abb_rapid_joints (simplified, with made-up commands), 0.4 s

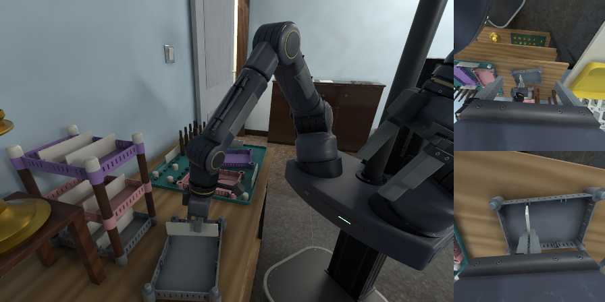R joints -28 54 -23 87 -10 41 52, 544 -113 841, 11 -8 -99, 52 85 -1, 3. L joints -10 -14 6 118 -6 60 -29, 337 158 1103, 29 -29 -91, 71 70 0, 110. Torso joints 498. Base. Camera 683 299 1273, -43 -79 -43, -88 48 0
T_ROB_R: MoveAbsJ [-27.8,53.8,-23.1,87.4,-10.2,41.1,51.8], v10, fine, tool0;
T_ROB_R: g_MoveTo 2.7;
T_ROB_L: MoveAbsJ [-10.1,-13.8,6.5,118.3,-6.0,60.1,-29.4], v10, fine, tool0;
T_ROB_L: g_MoveTo 110.0;
Set_torso [498.3];
Set_base [0.0,0.0,0.0];

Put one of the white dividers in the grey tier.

T_ROB_R: MoveAbsJ [-28.3,54.1,-23.5,88.0,-10.4,40.2,52.5], v10, fine, tool0;
T_ROB_R: g_MoveTo 0.0;
